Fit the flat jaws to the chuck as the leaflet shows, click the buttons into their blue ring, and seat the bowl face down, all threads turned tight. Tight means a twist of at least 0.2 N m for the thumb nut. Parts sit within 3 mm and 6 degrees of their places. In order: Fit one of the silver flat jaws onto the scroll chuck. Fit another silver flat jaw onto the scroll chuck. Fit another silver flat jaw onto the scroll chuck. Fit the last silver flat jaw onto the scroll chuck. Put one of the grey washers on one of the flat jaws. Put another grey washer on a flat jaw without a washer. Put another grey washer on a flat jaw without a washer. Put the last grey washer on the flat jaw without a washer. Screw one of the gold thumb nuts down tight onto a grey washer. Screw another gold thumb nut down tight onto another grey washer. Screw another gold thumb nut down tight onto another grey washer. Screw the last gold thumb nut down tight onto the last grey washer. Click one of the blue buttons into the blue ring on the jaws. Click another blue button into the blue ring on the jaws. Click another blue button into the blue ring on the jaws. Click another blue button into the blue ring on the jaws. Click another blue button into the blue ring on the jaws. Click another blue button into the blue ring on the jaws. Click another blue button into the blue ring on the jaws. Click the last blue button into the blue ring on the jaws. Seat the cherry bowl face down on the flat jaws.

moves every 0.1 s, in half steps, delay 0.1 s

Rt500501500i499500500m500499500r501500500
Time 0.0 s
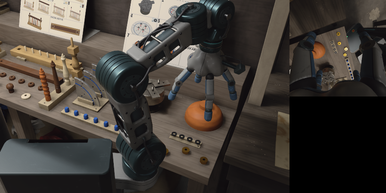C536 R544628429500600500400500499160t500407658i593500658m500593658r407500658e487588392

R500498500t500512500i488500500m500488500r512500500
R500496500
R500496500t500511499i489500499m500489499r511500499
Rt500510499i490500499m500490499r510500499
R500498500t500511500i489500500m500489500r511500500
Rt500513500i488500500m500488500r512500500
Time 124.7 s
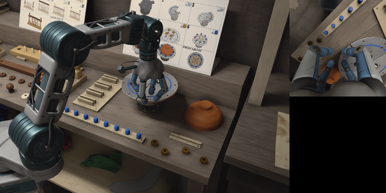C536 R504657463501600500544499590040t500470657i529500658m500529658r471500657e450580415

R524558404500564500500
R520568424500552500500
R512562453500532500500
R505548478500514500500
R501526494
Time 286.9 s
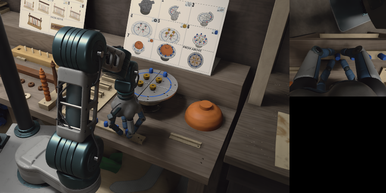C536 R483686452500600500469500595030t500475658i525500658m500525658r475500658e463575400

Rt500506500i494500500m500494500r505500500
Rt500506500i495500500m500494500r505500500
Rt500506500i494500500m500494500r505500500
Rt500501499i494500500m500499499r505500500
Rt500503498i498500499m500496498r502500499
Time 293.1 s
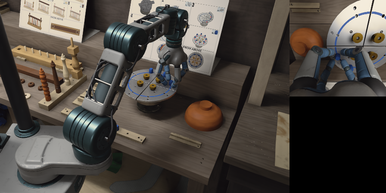C536 R526660497500600500468500595033t500474658i525500657m500526658r474500658e487588437

R476458495504500497500
R439458488511500493500e458468446
R408470480511500493500
R388484478506500499500
R381500481
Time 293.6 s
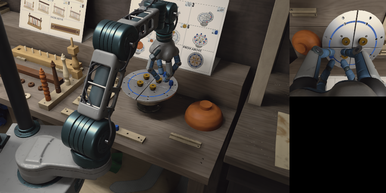C536 R515652495504600506468496595032t500475658i525500657m500526658r474500658e479582428

R379508483495500505500
R378512478493500505500
R377516480491500507500
R382522479491500505500
R382526479494500503500
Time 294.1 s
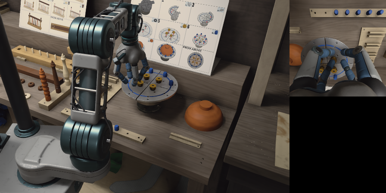C536 R484654489502600503469497595032t500475658i525500657m500526658r474500658e467576418

R381528481
R381532481
R384538479
R388544480
R391550482
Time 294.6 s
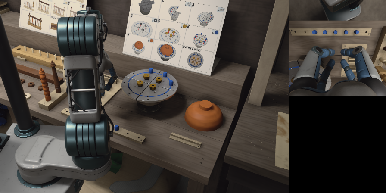C536 R453662484501600501469500595032t500475658i525500657m500526658r474500657e460574415

R399562483e471512523
R419568486e470516526
R449570489e476516529
R476562495e484512528
R492552499e489512523
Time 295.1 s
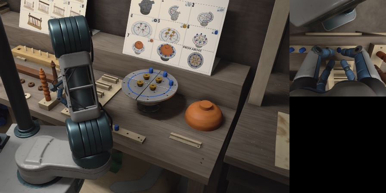C536 R431678479501600500469500595032t500475658i525500657m500526658r474500657e453577421

R498534500
R500516500500500502500
hold
hold
hold
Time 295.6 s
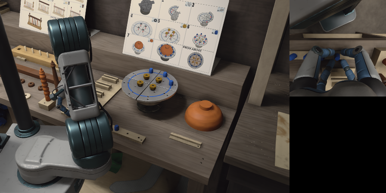C536 R430686479500600500469500595032t500475658i525500657m500526658r474500657e451579425

Rt500505500i495500500m500494500r505500500
hold
Rt500505500i495500500m500494500r505500500
Rt500505500i495500500m500494500r505500500
Rt500505500i495500500m500494500r505500500
Rt500505500i495500500m500494500r505500500
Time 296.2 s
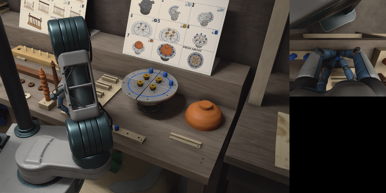C536 R430686479500600500469500595019t500481658i520500657m500519658r480500658e451579424

Rt500501500i495500500m500499500r503500500
Ri495500500r500500499
Rt500507496i492500496m500490495r509500495
Rt500513494i485500491m500481490r517500491
Rt500513494i485500491m500481490r518500491
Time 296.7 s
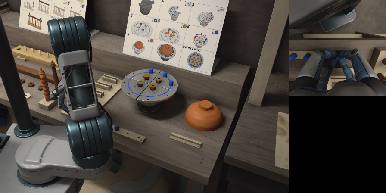C536 R430686479500600500469500595015t500483658i515500658m500517658r482500658e451579424

hold
R502490500
R506470503
R524452515
R554442533
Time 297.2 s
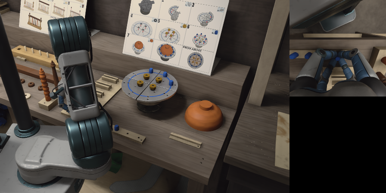C536 R430683480500600500469500595012t500484657i515500657m500516658r483500657e452578423

R581440547t500513493i483500490m500480489r519500490
R592440554t500514493i481500489m500478488r521500489
R596442557t500515492i479500487m500476486r523500487
R599446559
R601448559
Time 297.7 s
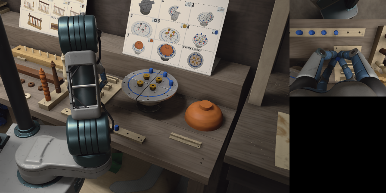C536 R450668491499600500469500595012t500485657i515500657m500515658r484500657e459577424

R601452561
R601456563502500498500
R603460561506500497500
R597472559
R588490554502500498500
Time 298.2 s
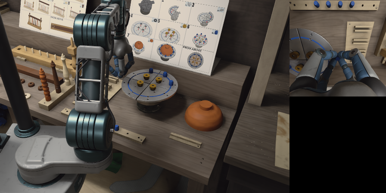C536 R476655507500600501469499595012t500485657i514500657m500515658r484500657e467580435

R565512543498500500500
R533530522496500499500
R509530505
R498516500t500513493i483500489m499479488r519500489
Rt500511495i486500492m499483491r516500492
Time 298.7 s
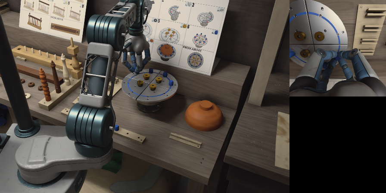C536 R490658516499600500469500595012t500485657i514500657m500515658r484500657e472586446

Rm499483491
Rm499482491
R500502500m499482491
R500504500
R500508498m499482491
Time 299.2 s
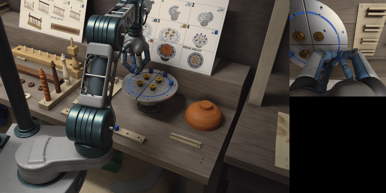C536 R490658516500600500469500595012t500484658i515500657m500516658r483500657e472586446

R500510498m499482490
R500510500m499482490
R500510500m499482490
R500508500m499482490
R500502500t500512494i484500491m499481490r517500491
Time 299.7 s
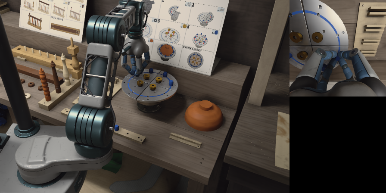C536 R490661516500600500469500595012t500484658i515500657m500515658r483500657e472586446

R500498500t500513493i482500490m499479488r519500489
Rt500515492i480500488m499477486r522500488
Ri479500487m499476485r523500487
Rm499476486
Rm499476486
Rm498476486
Rt500508496i489500494m499488493r512500494
Rt500501500i499500500m500500499r499500500
Rt500498500i502500500m500502500r498500500
Rt500496500i504500500m500504500r496500500
Rt500491499i509500499m500509499r491500499
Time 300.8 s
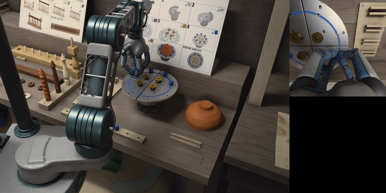C536 R490661516500600500469500595016t500482658i517500657m500517658r481500658e472586446

Rt500491499i509500500r492500500
Rt500494500i506500500m500506500r496500500
Rt500499500
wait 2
R500488498
R500470498e501502496
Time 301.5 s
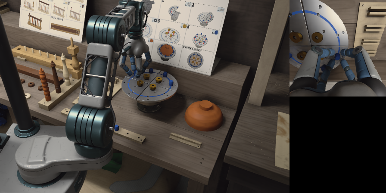C536 R490661516500600500469500595032t500474657i525500657m500526658r475500657e472586446

R494456481506500499500
R486450450519502494500
R476454418523500495500
R469470395517500496500
R465494391504500501500
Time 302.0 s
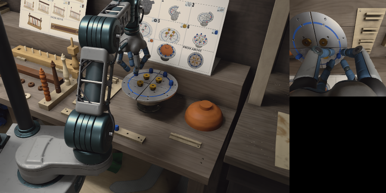C536 R488650507503599511469491595032t500475657i525500657m500526658r475500657e469580430

R464510389492500503500
R464522391483500506500
R465534395479500505500
R468548399481498506500
R472562406
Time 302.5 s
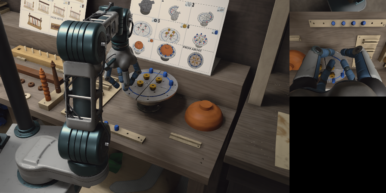C536 R479654478502600505469495595032t500475657i525500657m500526658r475500657e463574405

R476578418494500503500
R480592435
R485592458
R493580477500500500500
R497564490
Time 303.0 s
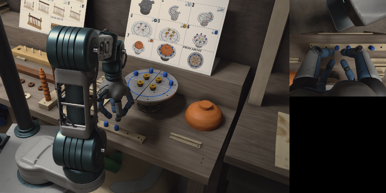C536 R473674459500600500469500595032t500475657i525500657m500526658r475500657e461573398

R501550496
R500534500
R500514500
R500502500
hold
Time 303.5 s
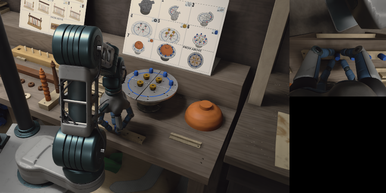C536 R473686458500600500469500595032t500475657i525500657m500526658r475500657e462575403

hold
Rt500504500i496500500m500495500r505500500
hold
Rt500504500i496500500m500495500r505500500
Rt500505500i496500500m500495500r505500500
Ri496500500m500495500r505500500
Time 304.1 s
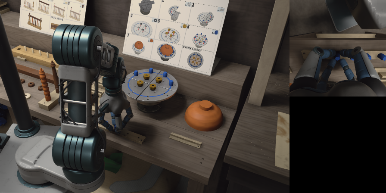C536 R473686458500600500469500595023t500479657i521500657m500521658r480500657e462574403

Rt500505500i496500500m500495500r505500500
Rt500505500i496500500m500494500r505500500
Rt500499500i496500500m500497500r501500500
Rt500503498i497500498m500495497r505500497
Rt500509495i488500493m500487492r514500492
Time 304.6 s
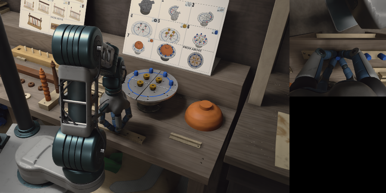C536 R473686458500600500469500595015t500482658i517500658m500517659r483500658e462574403

Rt500514493i482500489m500480488r521500488
Rt500511495i485500492m500484491r516500491
R500496500t500510495i486500493r516500492
R500482500
R502462502
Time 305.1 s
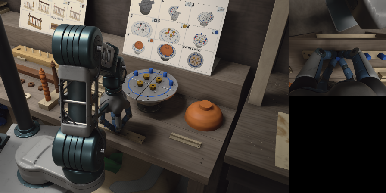C536 R473685458500600500469500595012t500484657i516500656m500515657r485500657e462574403

R507434505
R517414510i485500492m500483491r517500491
R536408519t500512494i483500491m500481490r519500490
R555410527t500513493i481500489m500479488r521500488
R574424538t500514492i480500488m500478487r522500487
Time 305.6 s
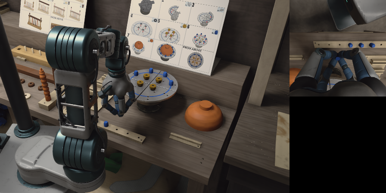C536 R478666460500600500469500595012t500484657i516500656m500515657r485500657e461573396

R585438545500500500500
R592456550504500497500t500514493i480500489
R598470555507500495500
R602484553507500495500
R602496553
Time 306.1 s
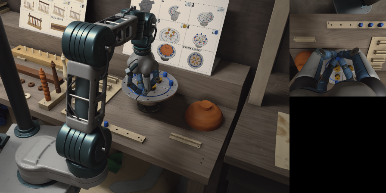C536 R501653473501600503469497595012t500484657i516500656m500515657r485500657e468574405

R590510550498500500500e554534569
R572520539494500501500
R543528524494500501500
R519530510
R504522502500500500500
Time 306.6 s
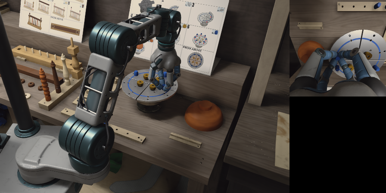C536 R518656483500600500469500595012t500484657i516500656m500515657r485500657e480581421

R500510498500500500500t500509496i487499493m500485492r515499492
hold
R500500502
Rt500510495
R500502502
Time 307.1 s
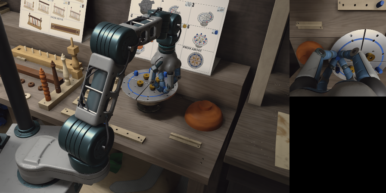C536 R519658483500600500469500595012t500484657i516500656m500515657r485500657e480582422

R500506502
R500508502
R500510500
R500510500
R500514500t500511494i484499491m500482490r518499490
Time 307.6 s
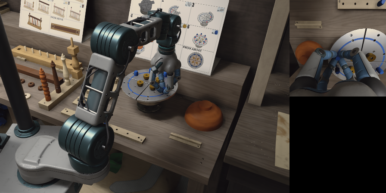C536 R519660483500600500469500595012t500484657i516500656m500515657r485500657e480582423

Rt500512494i482499491m500480489r520499489
R500508500t500514493i480499489m500478487r522499487
R502500500i480499489r522499487
Ri480499489r522499487
Ri480499489r522499487
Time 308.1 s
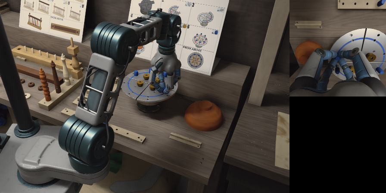C536 R519659483500600500469500595012t500484657i516500656m500515657r485500657e480582423

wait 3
R500500498
R501498496t500509496i487499494m500485492r516499492
Ri487499494r516499492
R498502498i486499493r516499492
R498506498i486499493r516499491
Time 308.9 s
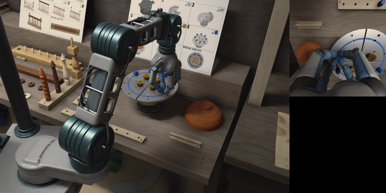C536 R519659483500600500469500595012t500484657i516500657m500515657r485500657e481582423

R500508500
R500508500t500510495i485499492m500484491r517499490
R500510500i486499493m500485492r516499491
Ri486499493r516499491
R500500498i486499493r516499492
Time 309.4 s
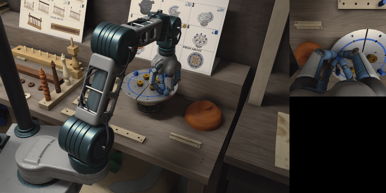C536 R519661483500600500469500595012t500484657i516500657m500515657r485500657e481582423

R500498498t500511495i484499492m500482491r518499490
Rt500512494i482499490m500480489r520499488
Rt500514492i480499488m500478487r522499486
Rt500514493i480499489r522499487
Ri480499489r522499487
Rt500510495i485499492m500483491r517499491
Rt500503498i495500497m500494497r506500497
Rt500499500i501500500m500501500r499500500
Rt500497500i503500500m500503500r497500500
R500498500t500495500i505500500m500505500r495500500
Rt500491500i509500500m500509499r491500499
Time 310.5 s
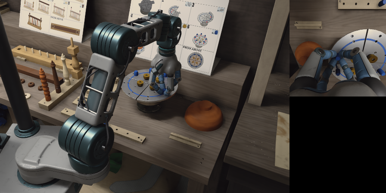C536 R519661482500600500469500595017t500482657i519500657m500518658r482500658e481582423

Rt500494501i506500501r492500500
Rm500505500r495500500
hold
hold
R498496500
R498482500
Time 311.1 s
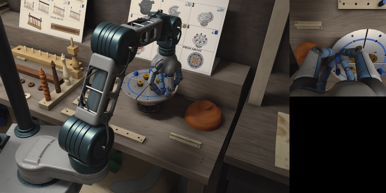C536 R519661483500600500469500595032t500475658i525500658m500526657r475500657e481582423

R492464499502500498500
R464458495507500495500
R431462491511500493500
R403476488508500497500
R389494488
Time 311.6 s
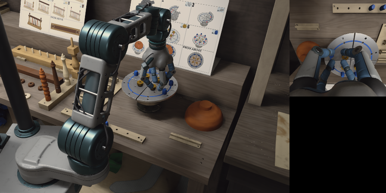C536 R509652482504600506469496595032t500475658i525500658m500526657r475500657e475578416

R384510489496500503500
R382516489491500507500
R384522489491500507500
R384528489491500505500
R387534488
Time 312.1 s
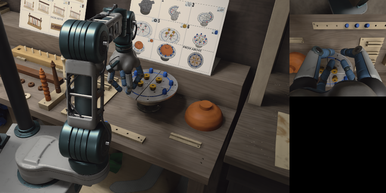C536 R479656478501600502469499595032t500475658i525500658m500526657r475500657e465574408

R389538488
R391544488
R394552491
R404564492
R418572492e476512529
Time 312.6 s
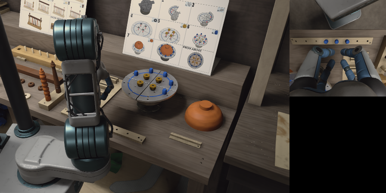C536 R451667475501600500469500595032t500475658i525500658m500526657r475500657e460573409

R444572495
R470566496
R490556501
R498544500
R500524498
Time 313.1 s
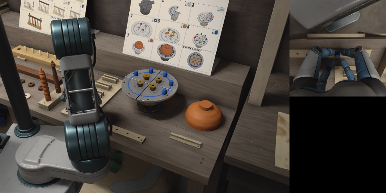C536 R441684474500600500469501595032t500475658i525500658m500526657r475500657e455576417

hold
hold
Rt500506500i495500500m500495500r505500500
hold
Rt500506500i494500500m500495500
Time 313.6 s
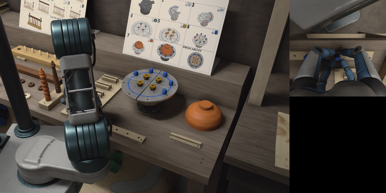C536 R441686474500600500469500595027t500478658i523500658m500524657r476500657e455577418

Rt500506500i494500500m500495500r505500500
Rt500506500i494500500m500495500r505500500
Rt500506500i494500500m500495500r505500500
Rt500501500i494500500m500497500r505500500
Rt500505497i494500497m500494497r505500497
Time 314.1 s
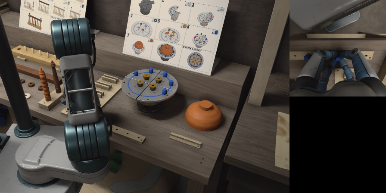C536 R441686474500600500469500595015t500485659i517500659m500519658r482500658e455577418

Rt500510494i486500492m500486492r513500493
Rt500516491i479500486m500478487r521500487
R500498502i477500486m500478487r522500487
R502480502
R507460505i478500487r521500488
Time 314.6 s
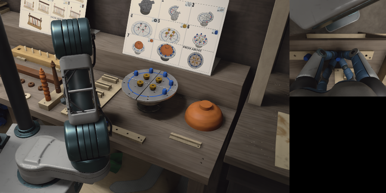C536 R441686474500600500469500595012t500486657i515500657m500517657r484500657e455577418

R530442520
R554434533
R573430546
R580430551
R586432555
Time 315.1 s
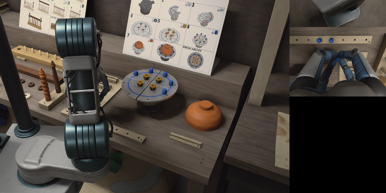C536 R453670481500600500469500595012t500486657i515500657m500517657r484500657e459575415

R588436555
R590442556502500498500
R590450556504500499500
R584474553
R569496545
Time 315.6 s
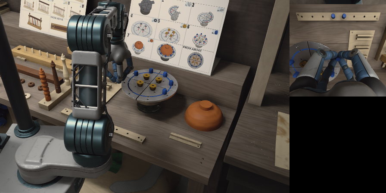C536 R475654496499600502469498595012t500486657i515500657m500517657r484500657e465577423

R541518527498500498500
R517530510
R502522502498500500500
hold
R500502500
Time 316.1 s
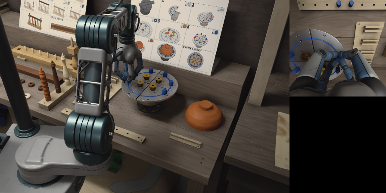C536 R483659501500600500469500595012t500486657i515500657m500517657r484500657e469580431

hold
hold
R498500498
R499504496
R501506494
R502510496
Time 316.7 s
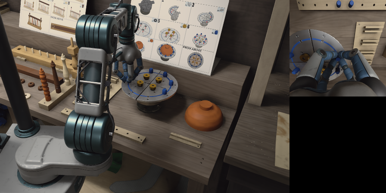C536 R482659501500600500469500595012t500486657i515500657m500517657r484500657e469580431

R500510500
R500512500
hold
R500498498
R500496498
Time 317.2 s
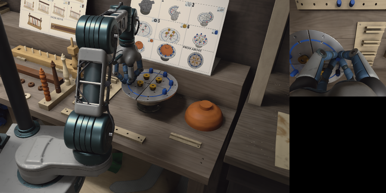C536 R483661500500600500469500595012t500486657i515500657m500517657r484500657e469580431

hold
hold
R500500498
hold
hold
hold
R500500500
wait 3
Rt500510495i484500491m500485492r515500492
R500498498t500503499i495500498m500495498r505500498
R500496498t500499500i501500500m500501500r499500500
R500496498t500497500i503500500m500503500r497500500
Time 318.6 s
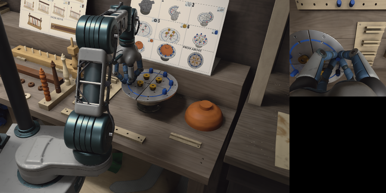C536 R483661500500600500469500595013t500485658i516500658m500518657r483500657e469580431

Rt500494499i506500499m500505499r495500499
Rt500489499i510500499m500509499r490500499
Rt500492500i508500500m500508500r493500500
Rm500503500r496500500
Rr500500501
